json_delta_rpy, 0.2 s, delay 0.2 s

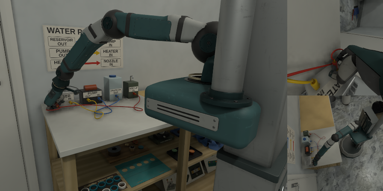R 804 182 26, 63 -44 -64, 14 87 -47, 2, tips 19 34 106, 19 58 108, 7 45 62. Base. Camera -191 512 338, 69 -68 -25, -70 -72 2

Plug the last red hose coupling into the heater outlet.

{"arm": {"position": {"x": 4.7, "y": -1.3, "z": 1.0}, "rotation": {"roll": 0.2, "pitch": 0.0, "yaw": -0.2}, "grip": 0.00}}
